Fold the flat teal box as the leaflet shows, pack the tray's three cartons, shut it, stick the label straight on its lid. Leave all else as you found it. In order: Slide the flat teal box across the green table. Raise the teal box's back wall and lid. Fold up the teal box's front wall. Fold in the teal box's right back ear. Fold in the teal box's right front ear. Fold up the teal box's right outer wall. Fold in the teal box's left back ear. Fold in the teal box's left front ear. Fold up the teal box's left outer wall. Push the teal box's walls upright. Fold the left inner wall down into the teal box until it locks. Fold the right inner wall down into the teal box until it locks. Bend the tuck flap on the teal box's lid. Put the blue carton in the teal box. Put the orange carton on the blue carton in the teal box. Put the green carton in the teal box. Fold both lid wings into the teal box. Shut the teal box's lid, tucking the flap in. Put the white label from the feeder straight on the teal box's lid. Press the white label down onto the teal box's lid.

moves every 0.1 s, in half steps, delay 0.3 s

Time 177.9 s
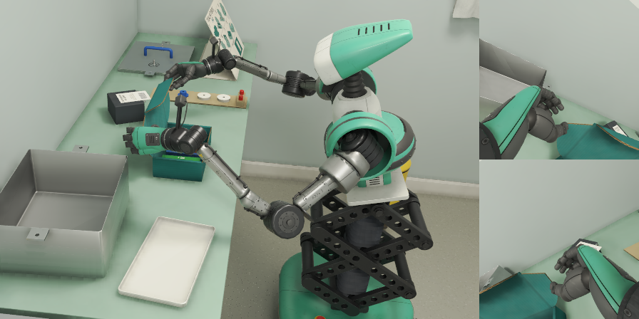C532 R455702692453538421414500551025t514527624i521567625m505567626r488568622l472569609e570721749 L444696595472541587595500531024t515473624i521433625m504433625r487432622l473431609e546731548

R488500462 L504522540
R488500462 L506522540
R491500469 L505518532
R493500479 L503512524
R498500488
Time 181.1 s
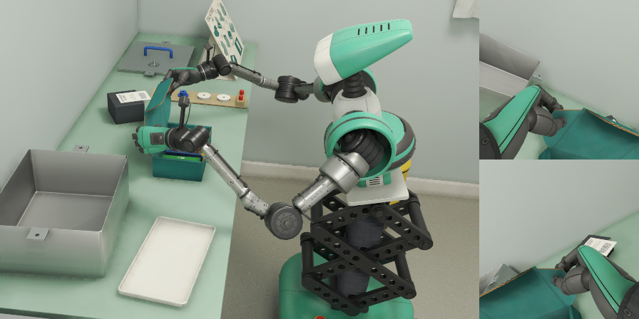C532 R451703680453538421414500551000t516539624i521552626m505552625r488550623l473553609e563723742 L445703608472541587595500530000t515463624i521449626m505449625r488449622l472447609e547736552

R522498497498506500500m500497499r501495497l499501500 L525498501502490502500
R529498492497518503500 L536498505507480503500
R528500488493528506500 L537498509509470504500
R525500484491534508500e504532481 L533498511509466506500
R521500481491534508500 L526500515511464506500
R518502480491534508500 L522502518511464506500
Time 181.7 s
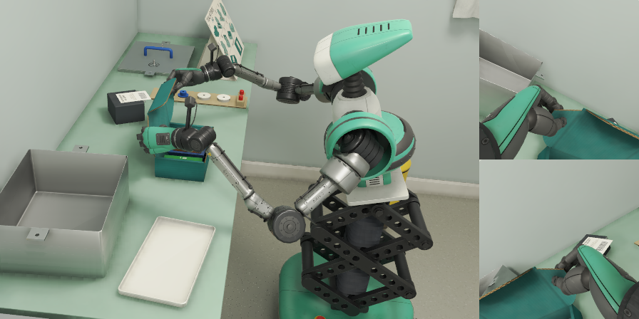C532 R455703680445536425419499559000t515539624i521552626m504552625r488551622l473554609e566727742 L450703608463538585592500540000t515462624i521449626m505449625r488449621l472447609e552741552

R520504477490534508500 L523502520510464508500
R521504475490534508500 L525504523510464508500
R521506473492534510500 L524504526510464508500t503485494i499511495r500502499e517532560
R520508469494536509500e480528443 L525506530510464508500e517526560
R524510466494532509500e480524443 L527508531508466509500e512518547
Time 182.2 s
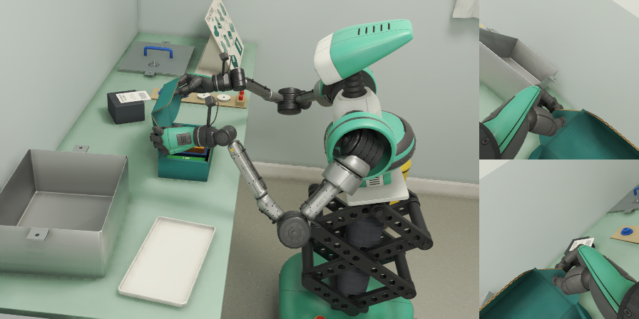C532 R460703677422526443441499581000t515540624i521553626m504552625r488551622l472554609e565736733 L455703610434528570573501568000t515461624i521448626m505448625r488449621l472447609e558751563

R531516465495522505500e491522457 L534514534506474507500e511512522
R536524468497510503500e505520474 L540520532505484505500e517512511
R538532476e517520492 L542528524502492502500
R539538481e526520505 L542536516
R536546486e531518510 L539544510t502486495i499512496m500507497
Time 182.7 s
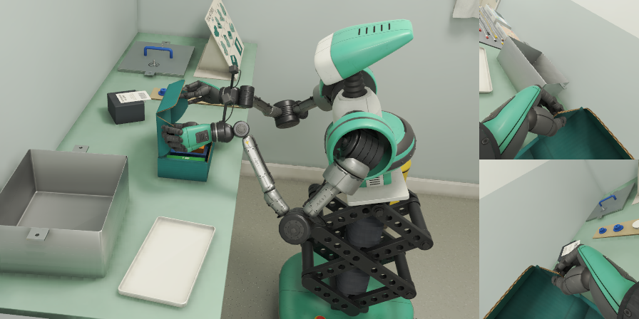C532 R467704672408517465465499594000t516539624i521553626m504553625r488551622l472554609e562742722 L462704614415518549550501586000t516461624i521448626m505448625r487449621l472447609e562756571

R532550489t502515494i499488495m500493497r501493496e534518513 L534548507e554524495
R527554492e534516513 L529554504
R523554493e532514514 L523556503
R515546495 L515548503t500486495i497513494
R509538496 L509540502
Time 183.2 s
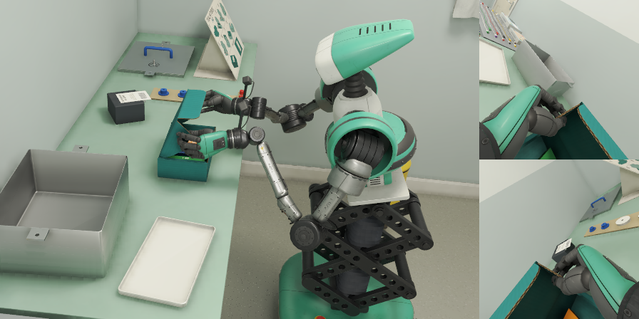C532 R477712671407515466466499594000t516540624i522554626m504555626r487552623l472554609e570747726 L474711614413516547547501588000t517461624i523446627m504446626r487448622l472447609e574761569

R503526495t501517494r501495498 L503526503
hold
hold
Lt498485495
Lt499489496i500509497m500505497
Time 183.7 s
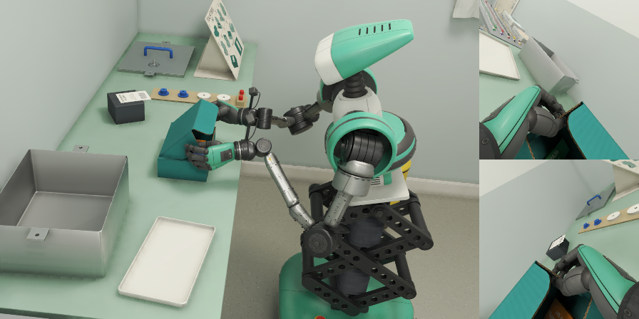C532 R481719670407515466466499594000t517538624i522554626m504554626r488551622l472554609e575749727 L478719614413516547547501588000t517462624i520447626m504447625r487449621l472447609e581763567

L497508503t500496499i500503499m500502499r500501500
L496506501t501500500i500499500m500499500r500499500l500499500
L496502501t500501500m500498500r500498500l500498500
L496498501t500501500i499498500m500498500r500497500l500497500
L496496499t500502500i500498500m500497500r500497500l500497500
L498494498t500505499i500493499m500493500r500493500l500493500
L509496496t499512499i500487499m500488500r500488500l499491500
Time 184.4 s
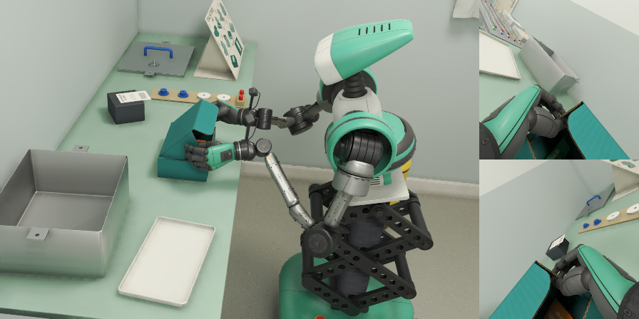C532 R481719670407516467466499594000t517538624i522554626m504553626r488551622l472554609e575749727 L478719614414517547548500588005t517465624i520445626m504445625r487447621l473445609e580763567

L524498497t498516499i500486500m500487500r501490500l500487501
L538502496t499509500i501491500r500489500l500489501
R498508498 L545502490t499501501l500492500
L533498471t500497501e532498467
R497508497499498496500 L512494450497504497500e518488451
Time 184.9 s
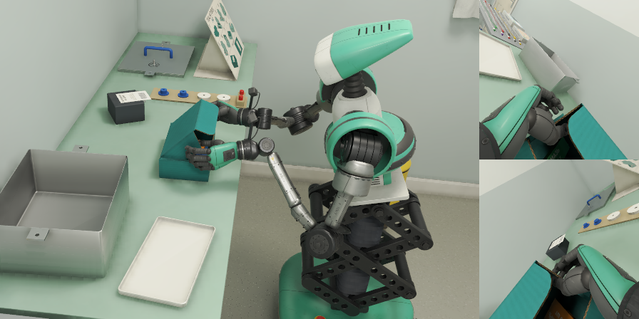C532 R481719670407516466466499594000t517538624i522553626m504553626r488551622l472554609e575749727 L482718613414517548549500587034t515480624i520430625m504431625r488434621l472431610e583763566

R497508497 L485478440483514489500e482474434
L467462442471524480500t500498500e443458424
L469450462462530475500e417442428
L481446486458534474500e408434442
L493444506458534474500
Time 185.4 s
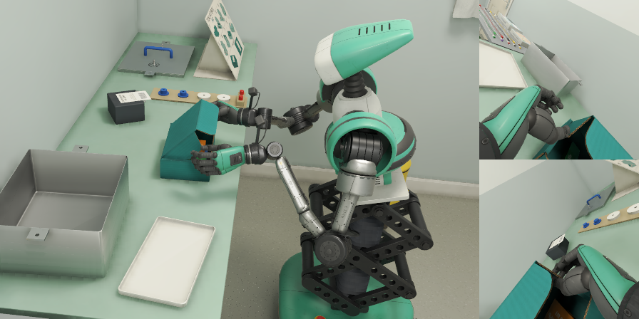C532 R481719670407516466466499594000t517538624i522553626m504553626r488551622l472554609e574749727 L484714602420529553557506582033t515478625i521430625m504430625r487430621l472427609e582758552

L501444516457534472500
L505446523457536472500
L505450523460534474500
L504458520467528478500
Rt500517494r501495497 L503468514476522485500
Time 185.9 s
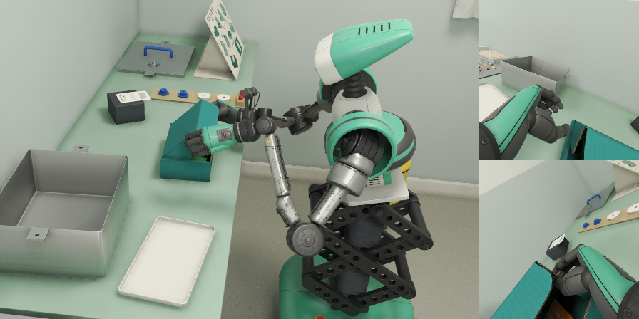C532 R481719670407516466466499594000t517538624i522553626m504553626r488551622l472554609e575749727 L483701602449567555581516556032t515477625i521430625m504430625r487430621l472427609e557740543

L502482508488512492500
L500494502495504497500
L498500500
Rr500496498
L499500504t500502500i500497500m500497500r500497500l500498500
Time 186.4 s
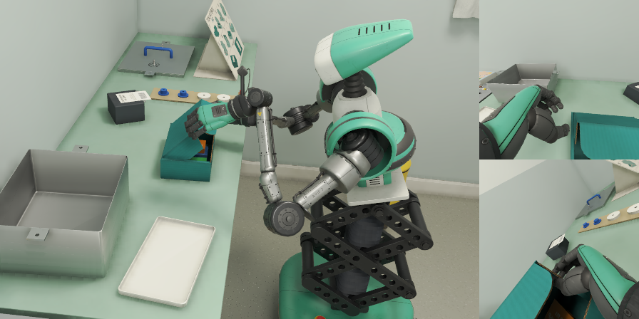C532 R481719670407516466466499594000t516538624i522553626m504553626r488551621l472554609e575749727 L485695605467582547591514539032t515477625i521430625m504430625r487430621l472427609e546728546

L499500515495504497500t500508500i500492500m500492500r500491500l501492500
L498498529490508492500t500513500i500487500m500487500r500486500l500487500e476476513
L496498548483514487500t500517500i500484500m500484500r500484500l501487500e464450514
L495498562478516482500e458432515
L494498567475518481500e457422521
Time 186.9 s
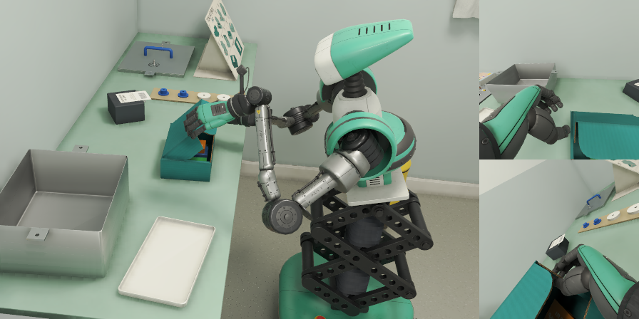C532 R481719670407516466466499594000t516538624i522553626m504553626r488551621l472554609e575749727 L485695608470584545592513536047t515484625i521422625m504422625r487421621l473419609e543726547

L496498568475520481500l500498499e461420527
L496498568477520480500l499497499e464422532
L496498568477518480500l499498499e469422539
L496498568478520482500e475424546
L496498568476520483500l500501501e480424549
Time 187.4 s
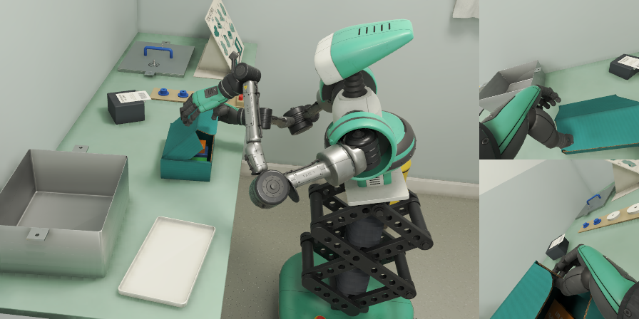C532 R481719670407516466466499594000t516538624i522553626m504553626r488551621l472554609e574749727 L485695624492595529598503518071t515496625i521411625m504411625r487410621l473410608e532706554

L496500568476520483500l501502501e483424557
L496504568478518482500l501501501e489428562
L496516558483514485500l500499500e495448552
L497532542485512489500e498470537
L496540521e500488510
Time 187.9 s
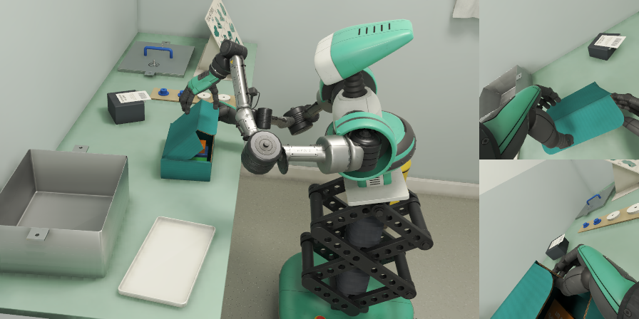C532 R481719670407516466466499594000t516538624i522553626m504553626r488551621l472554609e575749727 L484695641512599507599487502071t515496625i521411625m504411625r487410621l473410609e527686568

Rt500517494m500493496 L499542506498502498500e501504494
L500534500
L500526500
hold
hold
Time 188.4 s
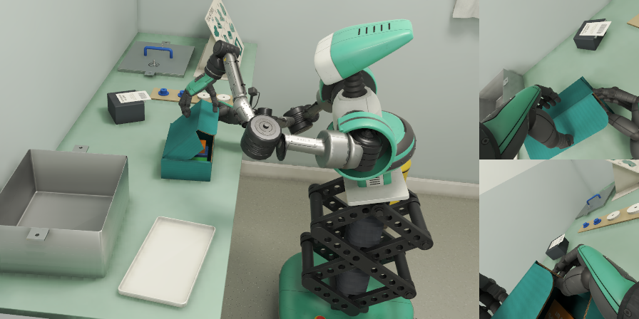C532 R481719670407516466466499594000t516538624i522553626m504553625r488551621l472554609e575748727 L484704647518598499598482498071t515496625i521411625m504411625r487410621l473409608e527683572

hold
R498506500t500509497i499495498m501497498r500498499
R497506505t501500500i500499500m500499500r500499500
R495504507t500499500i500501500m500501500r500501500l500501500
R497502507t500499500i500502500m500502500r500502500l500502500
R499500504t499499500i500503500m500503500r500503500l500503500
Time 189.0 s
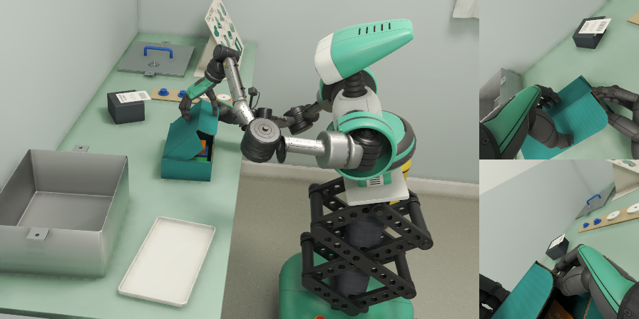C532 R481719671407516466465499594000t516538624i522553626m504553625r487551621l472554609e575748727 L484706647518598499598482498071t515496625i521411625m504411625r487410621l473409608e527684571

R499496506t499498500i500503500m500503500r500504500l500504500 L500500500
R504492507t499492499i500510500m500510500r500512500l500510500 Lt499499500
R512492508t499486499i499514500m500514500l499510501
R528494506t499479498i499517500m500515500r500514500l499515501
R540498506500498500500t499484500i499516500m500516500r500514500l500513500e519498521 Lt499499499
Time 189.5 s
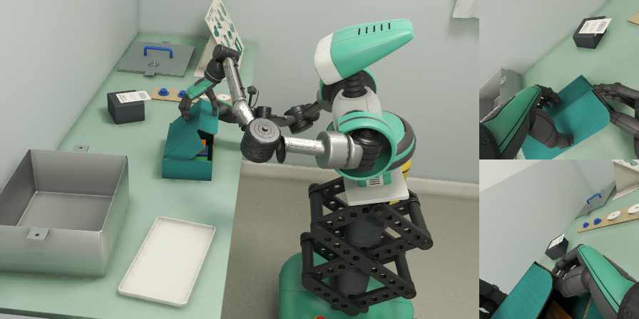C532 R480719672408517465465500594008t516533625i522556626m504556625r488555621l473558609e575748729 L484706647518598499598482498071t516496625i521411625m504411625r487410621l473409608e527684571

R539502508502488498500t500493500r500512500l500513500
R527508511505478493500r500510500l501508500
R511510512507470492500 Lt500499500
R501514512506466491500
R495514513506464491500
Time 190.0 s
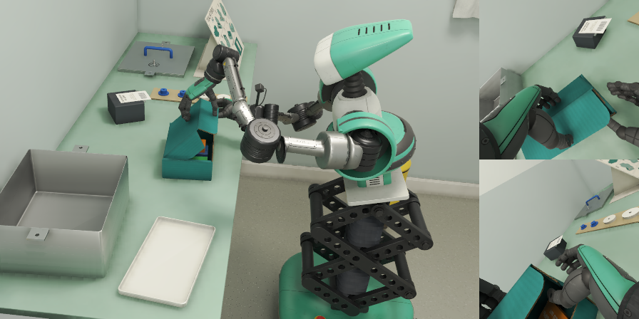C532 R488719674410519460460500591050t515513624i521579626m504578625r487576621l472579610e582745737 L484706647518598499598482498070t515496624i521411625m504411625r487410621l473409608e527684571

R492514512508464490500e532432563
R492516510508464490500e526430556
R493518508506466491500e522436544
R497522507505474493500e518456529 Lt500499501
R497526505503484495500e514476516
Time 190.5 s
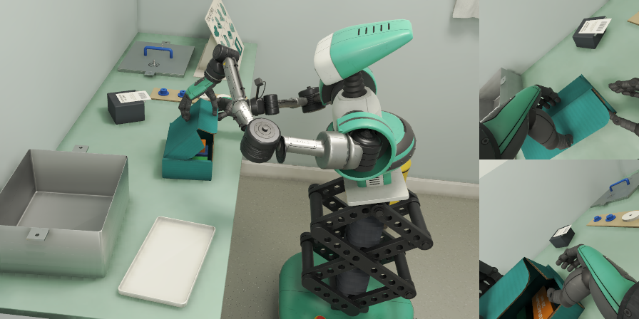C532 R488723676428529437433499575050t515514624i521579626m504579625r487580621l473582610e591730753 L484706647518598499598482498070t515496624i521411625m504411625r487410621l473409608e527684571

R500528500e509494504
R500528500
R500522500
R500520500t495500501
R498516498t491499501 Lt500501500
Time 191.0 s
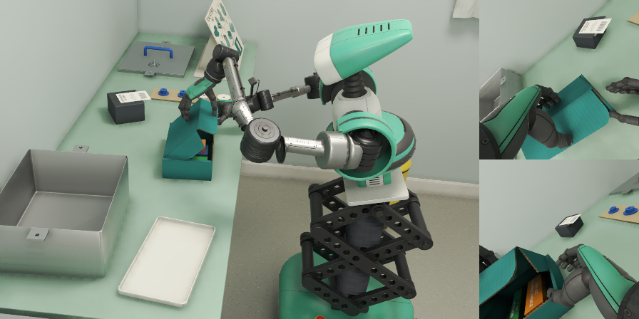C532 R488729677441534427422500562050t517514624i521579626m504579625r487580621l473582610e594725757 L484706647518598499598482498069t515495625i521411625m504411625r487410621l473409608e527684571

Rt488499501
Rt486498500
Rt484498499 Lt500501499
Rt483498499
Rt481498499 L500504500500500502500i500501500
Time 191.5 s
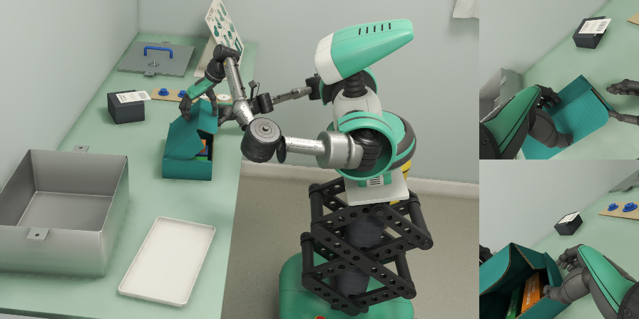C532 R488731677441533426422501562049t524515625i521579626m504579625r487580621l473582610e595725757 L484706647518598499598482498070t515496625i521410625m504410625r487410621l473409608e527684571

Rt479498499 L500508502501498506500
Rt478498498 L501516504501498512500
Rt477498498 L503522505499498516500t501499501
Rt476498497 L501526504500496518500i500500501m500501500
Rt475498497 L497528503501496516500
Rt474499497 L493528504501498512500t501498500
